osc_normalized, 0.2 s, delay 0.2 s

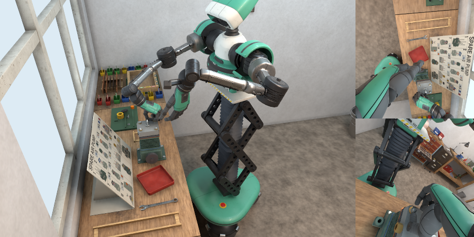R 465 43 191, -1 1 -100, -92 39 2, 10, tips 17 29 107, 17 65 108, 7 44 74, -10 41 65, -21 39 59. L 501 304 450, 32 -85 -41, 8 -41 91, 10, tips 69 -88 87, 29 -109 120, 5 -116 127, -18 -110 121, -41 -93 104. Base. Camera 838 1257 1057, -31 -77 -56, -91 40 -4

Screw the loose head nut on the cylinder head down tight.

[0.000, 0.000, 0.000, 0.000, 0.000, 0.000, 0.78, 0.000, 0.000, 0.000, 0.000, 0.000, 0.000, 0.000, 0.000, 0.000, 0.000, 0.000, 0.000, 0.000, 0.000, 0.000, 0.000, 0.000, 0.000, 0.000, 0.000, 0.000, 0.80, 0.000, 0.000, 0.000, 0.000, 0.000, 0.000, 0.000, 0.000, 0.000, 0.000, 0.000, 0.000, 0.000, 0.000, 0.000, 0.000, 0.000, 0.000]
